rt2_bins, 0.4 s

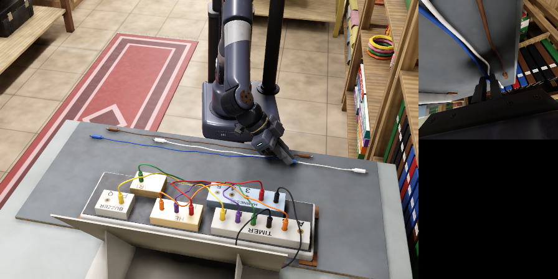R 511 133 155, 23 67 -71, -94 34 1, 11. Base. Camera 1468 -109 1022, -77 2 -64, 2 100 1

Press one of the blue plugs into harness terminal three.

0 146 108 169 84 109 165 254 128 128 128
